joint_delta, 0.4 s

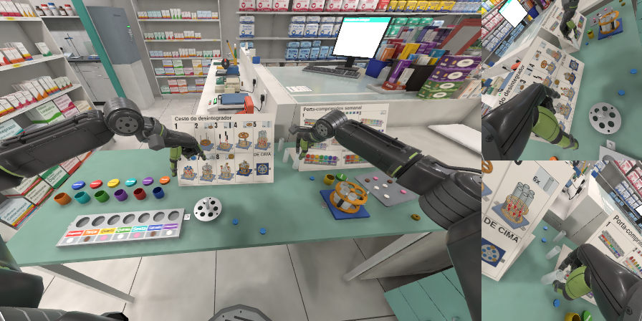R joints 86 26 -84 66 66 -60 32, 674 -126 130, 0 0 -100, 98 22 0, 11, tips 15 28 124, 15 64 125, 7 45 63, -10 41 57, -22 41 51. L joints 95 72 -82 117 90 -64 11, 453 251 202, 0 0 -100, -82 58 0, 65, tips 15 7 124, 15 -101 125, 6 -43 74, -10 -40 66, -21 -39 59. Torso joints 455. Base. Camera 108 18 553, 74 14 -66, 19 -98 0

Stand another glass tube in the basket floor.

R528655531658510425541489t500507498i501493498m500500500r500502499l500501499 L500500500499501500498499t500500500i500499499m500500500r500500500l501500500 B500500500
